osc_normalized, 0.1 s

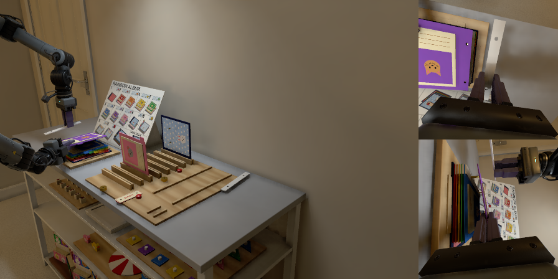R 339 -4 79, 86 51 -2, -4 11 99, 5. L 409 161 113, 0 0 -100, 0 100 0, 19. Base. Camera -171 -1318 555, 66 67 -34, 71 -71 -1

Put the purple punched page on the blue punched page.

[-0.001, -0.001, -0.006, 0.000, 0.000, 0.000, 1.00, 0.000, 0.000, 0.000, 0.000, 0.000, 0.000, 0.67, 0.000, 0.000, 0.000]
